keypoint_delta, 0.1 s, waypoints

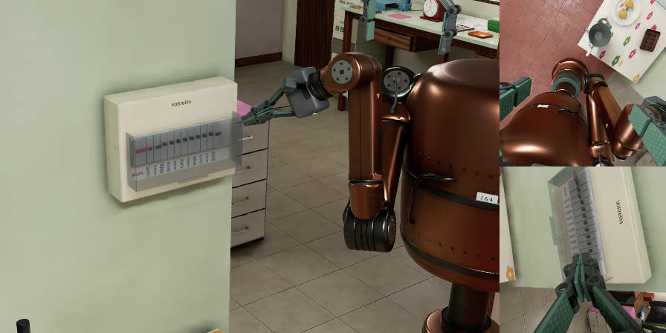R 21 551 1586, -74 54 40, -39 -83 40, 0. L 290 319 1339, 0 100 0, -80 0 60, 138. Camera 2005, 1 39 92, 100 -3 0

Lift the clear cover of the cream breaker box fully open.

R493535484490483508490473509 L500500500
